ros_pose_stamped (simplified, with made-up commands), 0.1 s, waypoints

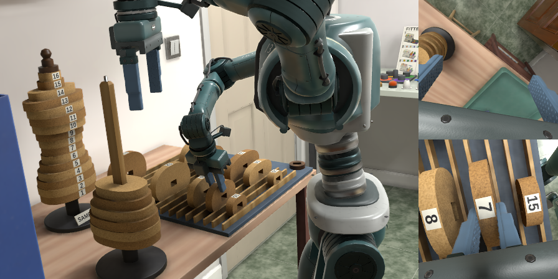R 296 -167 87, -16 -32 -93, -90 44 1, 21. L 316 327 468, 0 0 -100, 0 100 0, 110. Base. Camera 64 1143 654, 18 -94 -31, -98 -16 -8
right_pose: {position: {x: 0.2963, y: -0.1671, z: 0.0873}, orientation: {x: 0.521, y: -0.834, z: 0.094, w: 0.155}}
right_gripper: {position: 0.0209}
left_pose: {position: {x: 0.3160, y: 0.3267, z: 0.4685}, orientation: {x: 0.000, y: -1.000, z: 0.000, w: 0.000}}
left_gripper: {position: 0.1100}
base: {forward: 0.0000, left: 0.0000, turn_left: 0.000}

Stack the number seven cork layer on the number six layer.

right_pose: {position: {x: 0.2976, y: -0.1625, z: 0.1252}, orientation: {x: 0.504, y: -0.849, z: 0.055, w: 0.148}}
right_gripper: {position: 0.0000}
left_pose: {position: {x: 0.3159, y: 0.3267, z: 0.4681}, orientation: {x: 0.000, y: -1.000, z: 0.000, w: 0.000}}
base: {forward: 0.0001, left: 0.0000, turn_left: 0.000}
